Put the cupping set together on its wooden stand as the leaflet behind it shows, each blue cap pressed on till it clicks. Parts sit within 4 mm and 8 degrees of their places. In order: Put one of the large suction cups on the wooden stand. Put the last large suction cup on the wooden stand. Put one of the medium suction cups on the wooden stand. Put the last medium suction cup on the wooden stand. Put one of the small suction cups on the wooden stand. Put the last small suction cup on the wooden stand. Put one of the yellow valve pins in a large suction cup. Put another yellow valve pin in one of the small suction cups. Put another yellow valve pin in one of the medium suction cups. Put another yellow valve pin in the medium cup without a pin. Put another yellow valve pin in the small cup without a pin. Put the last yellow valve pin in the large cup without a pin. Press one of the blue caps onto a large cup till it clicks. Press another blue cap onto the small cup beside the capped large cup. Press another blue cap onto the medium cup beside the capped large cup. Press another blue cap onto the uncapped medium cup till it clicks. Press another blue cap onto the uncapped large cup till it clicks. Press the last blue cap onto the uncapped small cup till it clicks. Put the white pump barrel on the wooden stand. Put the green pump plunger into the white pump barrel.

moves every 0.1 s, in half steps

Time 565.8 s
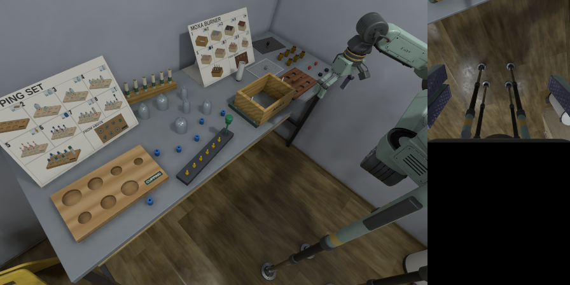C552 R626632421500600500591500541120e709601408

hold
B501501501
B503505503
B505511506
B507516510
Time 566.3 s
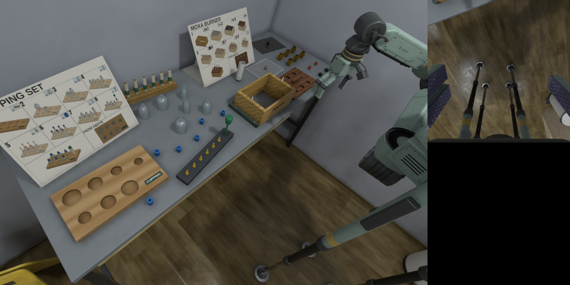C552 R622632421500600500591500542120e706601409

B510522513
B513526516
B515530518
B516534521
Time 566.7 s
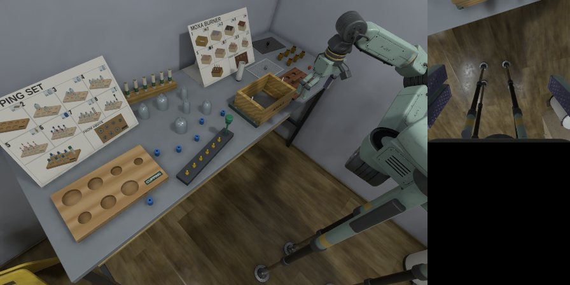C552 R608632419500600500589500546120e689601410

B517538522
B519540524
B520542525
B520542526
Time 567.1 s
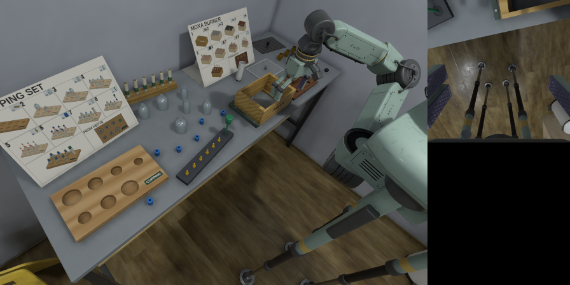C552 R578632413500600500585500552120e663601410

B520544527
B520543526
B520543526
B519541525
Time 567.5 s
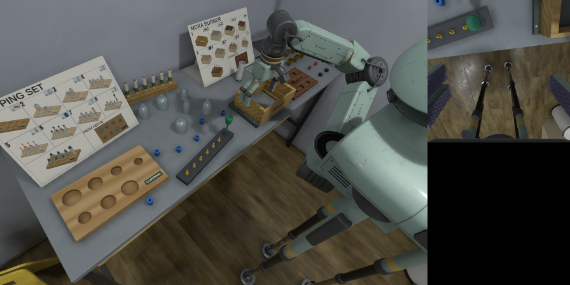C552 R548632404500600500581500559120e633601408

B518539524
B518537522
B516534520
B514530518
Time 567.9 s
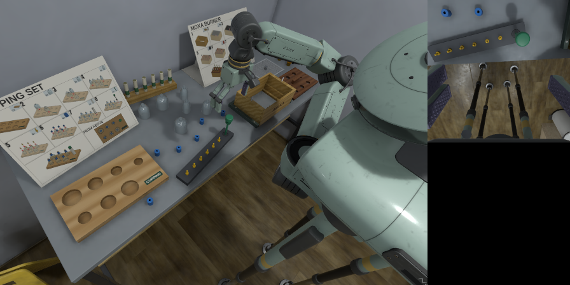C552 R524632395500600500577500564120e608601405

B512525515
B510520512
B507515509
B504510506
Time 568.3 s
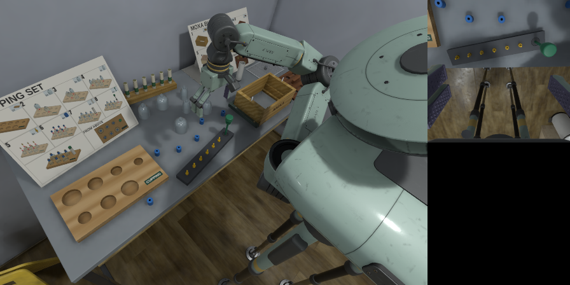C552 R510632389500600500574500567120e594601402

hold
hold
hold
hold
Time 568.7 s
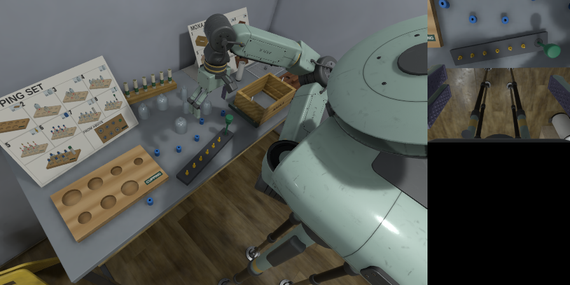C552 R509632389500600500574500567120e593601402

hold
hold
hold
R492512508
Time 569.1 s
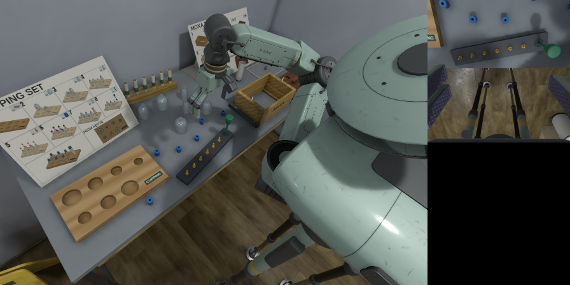C552 R509632389500600500574500567120e593601402

R483526519
R470544534
R461558544
R455568551
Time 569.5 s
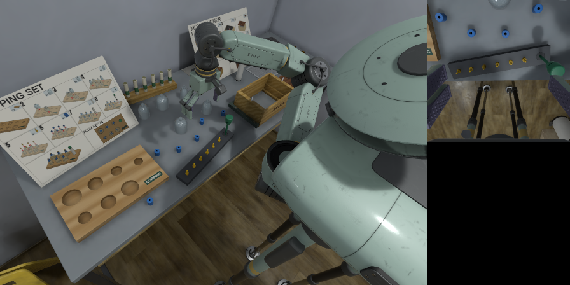C552 R502642396501600499574500567120e589605406

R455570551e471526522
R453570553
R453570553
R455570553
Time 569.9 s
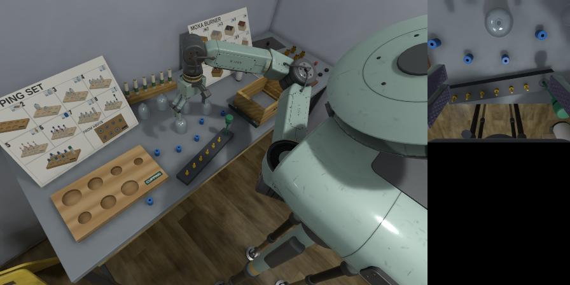C552 R493655406501600499574500567120e581611411

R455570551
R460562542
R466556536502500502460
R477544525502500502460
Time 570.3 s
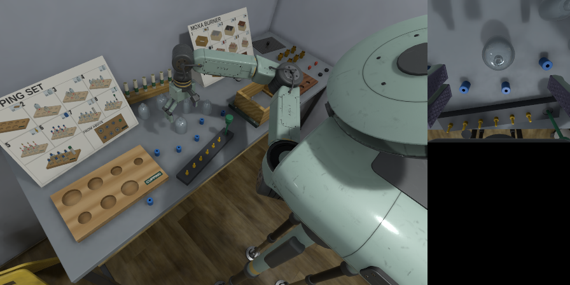C552 R484670416501600499574500567117e574619415

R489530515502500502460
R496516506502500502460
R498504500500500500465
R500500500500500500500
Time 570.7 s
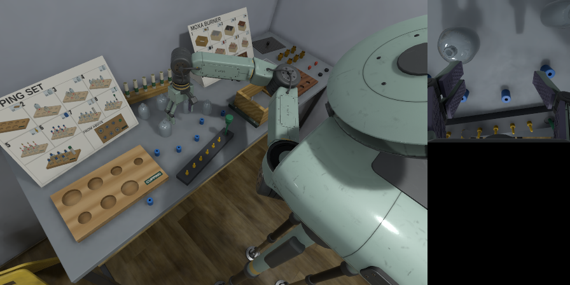C552 R483673417500600500574500567085e573621415

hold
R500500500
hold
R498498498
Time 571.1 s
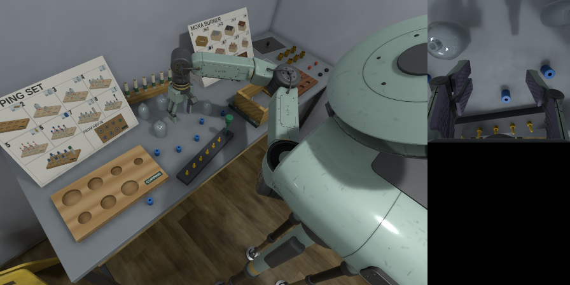C552 R483673417500600500574500567072e573621415

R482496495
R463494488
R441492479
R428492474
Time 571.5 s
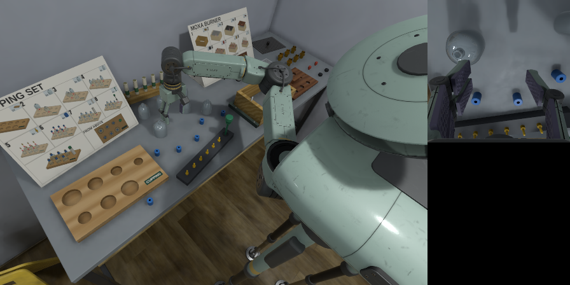C552 R474672414500600500574500567072e566620416

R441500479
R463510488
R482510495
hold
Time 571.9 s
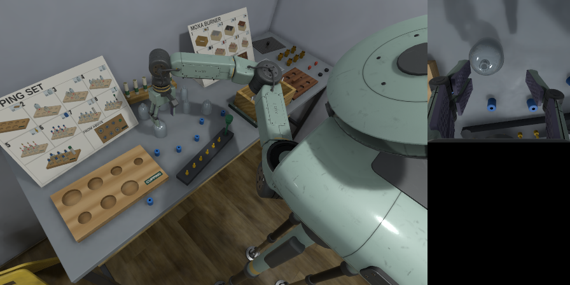C552 R467673412501600500574500567072e556620416

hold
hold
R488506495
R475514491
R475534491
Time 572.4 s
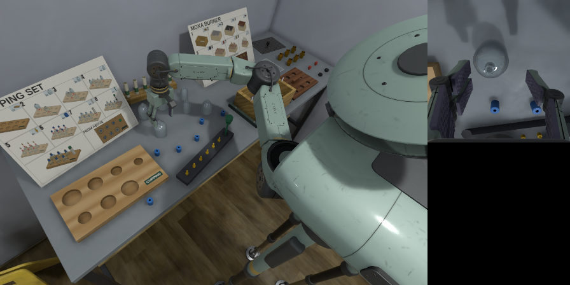C552 R465674411500600500574500567072e554621416

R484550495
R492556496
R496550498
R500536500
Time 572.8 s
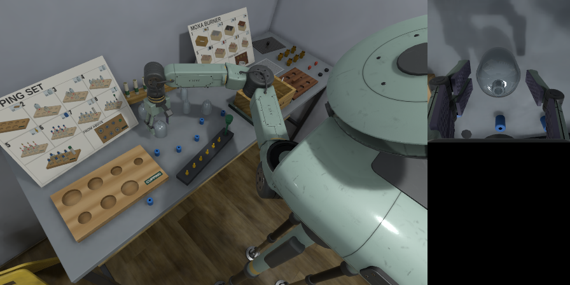C552 R462685410500600500574500567072e552626417

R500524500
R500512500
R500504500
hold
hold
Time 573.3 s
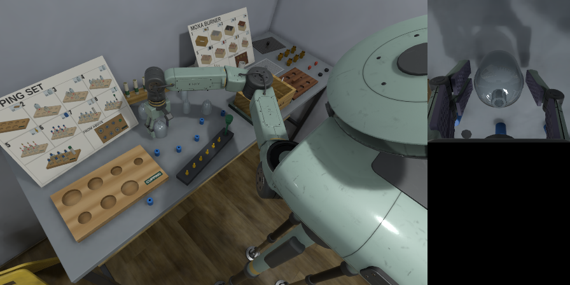C552 R462689410500600500574500567072e552627417

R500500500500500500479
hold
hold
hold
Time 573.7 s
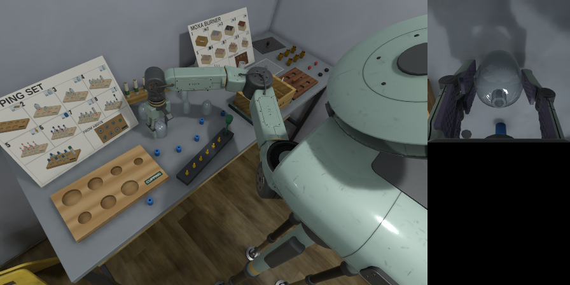C552 R462689410500600500574500567057e552627417

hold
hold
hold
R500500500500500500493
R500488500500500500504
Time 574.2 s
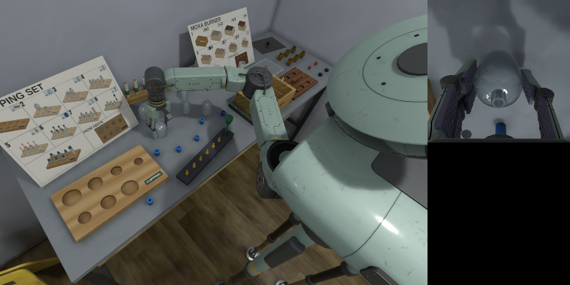C552 R462688410500600500574500567056e552627417

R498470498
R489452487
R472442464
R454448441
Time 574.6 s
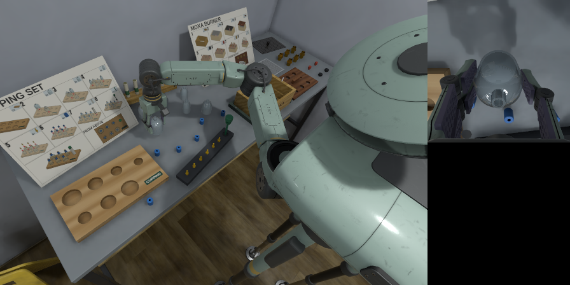C552 R458678405500600500574500567056e549623416

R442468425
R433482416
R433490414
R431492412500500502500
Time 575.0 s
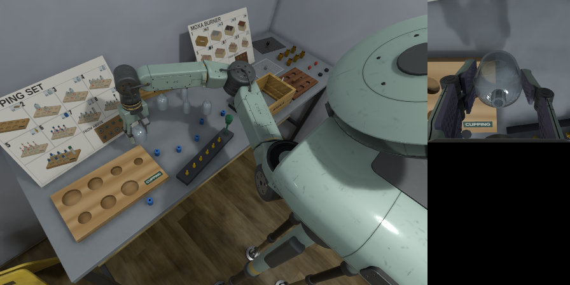C552 R444674387501600500574499567056e533619411

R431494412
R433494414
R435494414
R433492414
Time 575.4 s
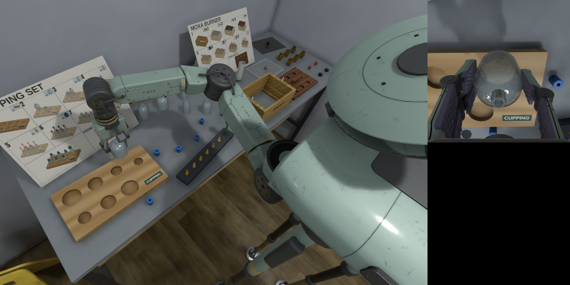C552 R429673368501600500574500567056e515618403

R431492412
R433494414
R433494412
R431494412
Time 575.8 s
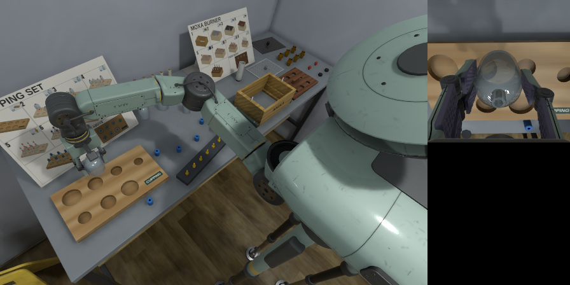C552 R415672349501600500574499567056e498618389

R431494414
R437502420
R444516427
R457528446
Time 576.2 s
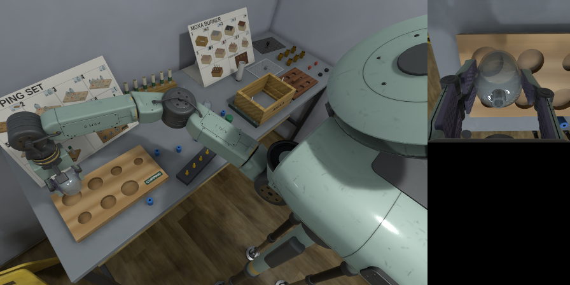C552 R402673333501600500574499567056e484621372

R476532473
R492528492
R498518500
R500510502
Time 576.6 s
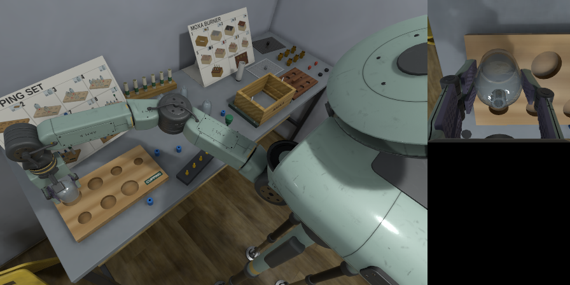C552 R400678331500600500574500567056e482624368

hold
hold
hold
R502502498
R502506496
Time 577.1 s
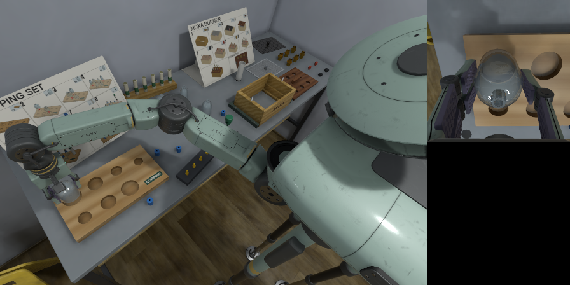C552 R400679331500600500574500567056e482624369

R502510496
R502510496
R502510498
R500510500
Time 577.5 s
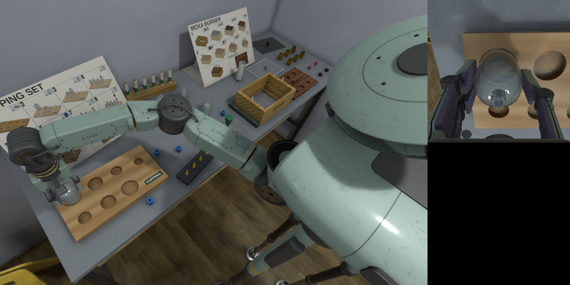C552 R400681330500600500574500567056e482625369

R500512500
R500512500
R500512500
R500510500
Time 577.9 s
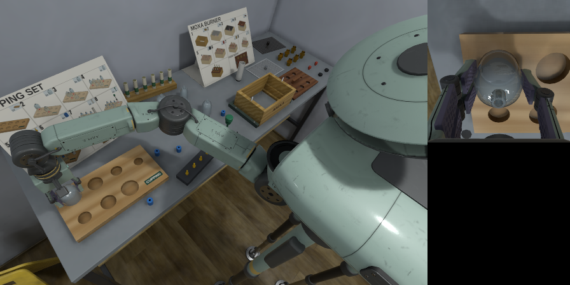C552 R400684330500600500574500567056e482626369

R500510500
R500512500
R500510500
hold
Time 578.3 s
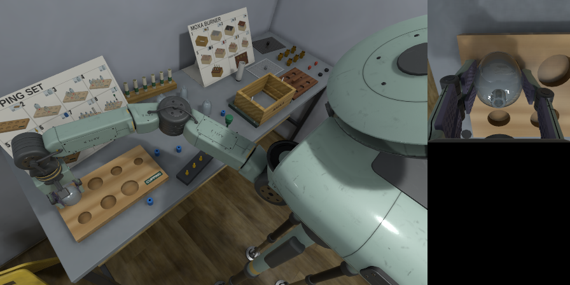C552 R400686330500600500574500567056e481627370

hold
R500502500500500500510
hold
hold
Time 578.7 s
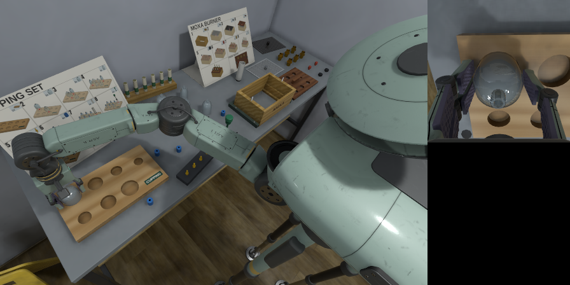C552 R400686330500600500574500567066e481627369

hold
R500488500
R500470500
R500444500
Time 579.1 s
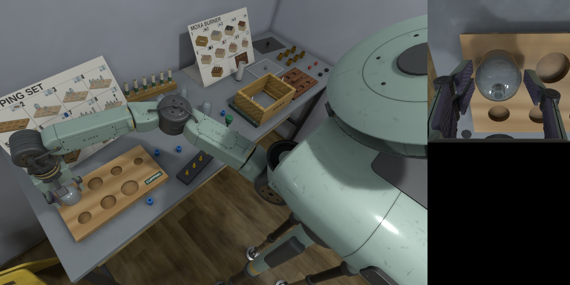C552 R400682330500600500574500567067e482626369

R502420502
R509412518500500500506
R520426541
R532452568
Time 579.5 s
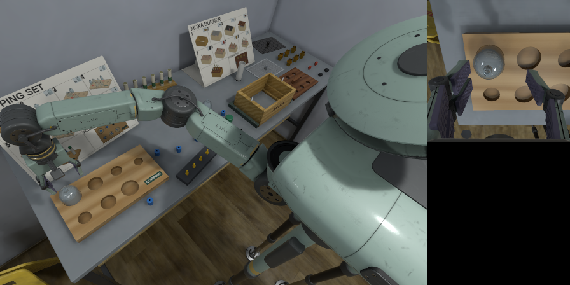C552 R403665336500600500574500567073e484618370

R541476586
R546492596e556486571
R548500599
R548502601
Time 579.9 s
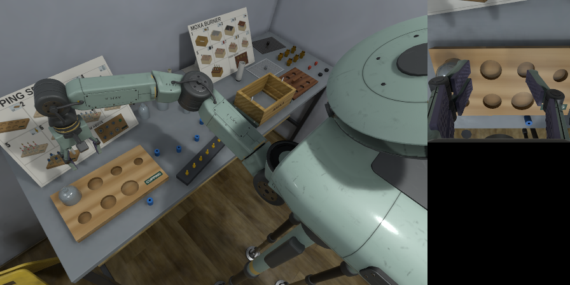C552 R413663356499600500574500567073e496615385

R548502599
R548504599
R548502597
R548502599
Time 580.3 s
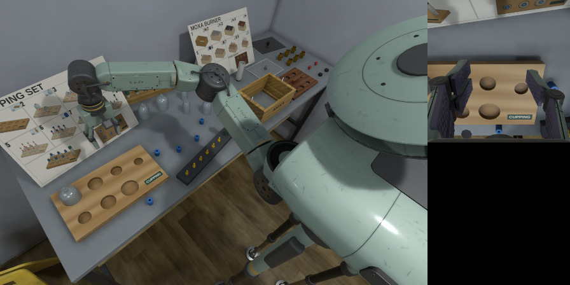C552 R423664377499600500574500567072e509615397

R546502598
R546504600
R548504601
R548502597
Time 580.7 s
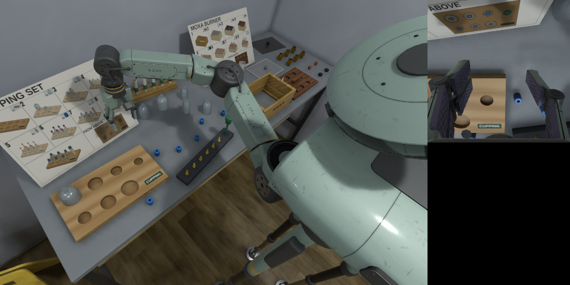C552 R433665399500600500574500568073e521616405

R548500599
R548502597
R548504597
R548502599
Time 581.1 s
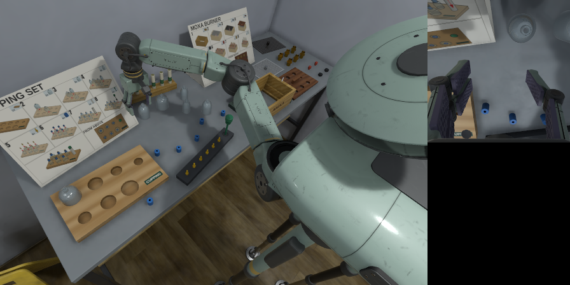C552 R444665420500600500574500568073e532618410

R548502597
R548502597
R548504599
R543510592
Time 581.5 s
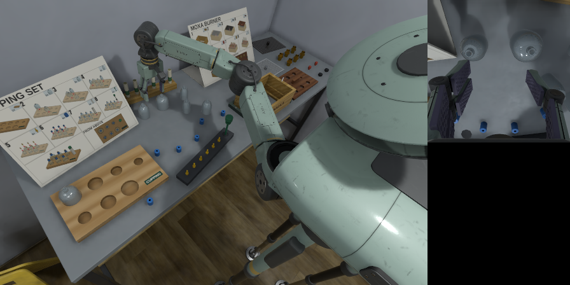C552 R454666441500600500574501567072e538620413

R539524578
R527534559
R514534531
R505524510
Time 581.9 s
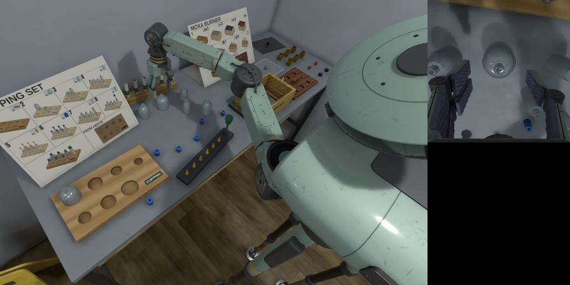C552 R459672451500600500574500567072e540623414

R500512502
hold
hold
hold
R500520498
